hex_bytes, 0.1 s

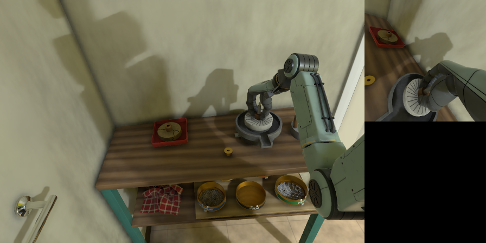R 218 542 680, 0 100 0, -44 0 90, 20, tips 20 35 149, 31 73 150, 8 75 149, -13 52 67. Base. Camera 647, -9 62 78, 99 14 0

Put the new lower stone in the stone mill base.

7FF80080B800800800F397FE71D85081887582980484A81F800800800800800800
